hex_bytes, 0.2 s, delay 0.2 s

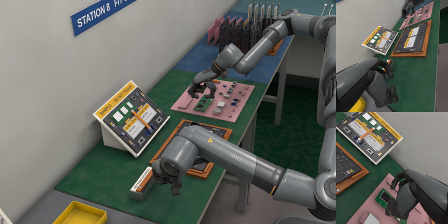R 100 815 1392, -1 100 0, -95 -1 31, 12, tips 17 26 107, 26 67 109, 6 44 75, -13 41 66. L -31 793 852, 0 100 1, 42 0 -91, 9, tips 17 -28 107, 26 -64 109, 6 -44 74, -13 -40 66. Base. Camera 869, -3 53 85, 100 5 0

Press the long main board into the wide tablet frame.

7718248548018088FDE08800800800800800800800800800800800800800800800800800800E60800800800800800800800800800800800800800800800
